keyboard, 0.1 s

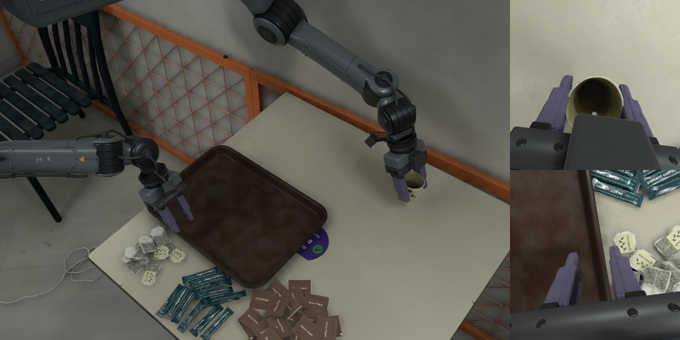R -252 1047 773, 32 90 -30, -67 0 -74, 36. L 319 1042 838, 25 92 -30, -78 1 -63, 55. Base. Camera 1879, -5 75 66, 100 7 0

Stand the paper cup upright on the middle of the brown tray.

L> r1 x2
